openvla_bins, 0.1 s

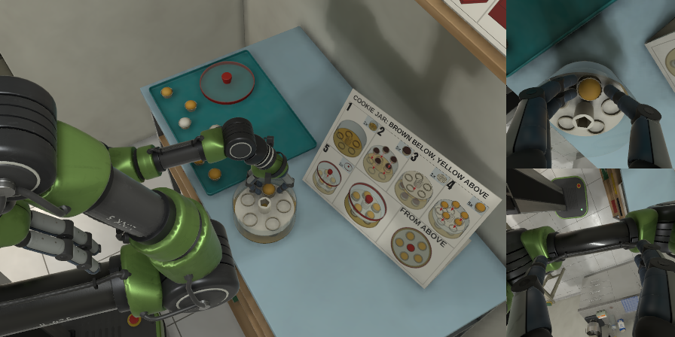R -256 109 579, 1 54 84, 99 -15 8, 126, tips 0 -75 146, 12 74 147, -12 74 147. L 42 51 1348, 2 50 87, 99 10 -8, 38, tips 0 28 145, 12 -27 147, -12 -27 146. Base. Camera 2037, -2 -54 -84

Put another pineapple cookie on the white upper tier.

128 128 128 128 128 128 255 128 128 128 128 128 128 128 128 128 128 122 119 128 128 128 80 128 128 128 128 128 128 128 128 128 128 128 128
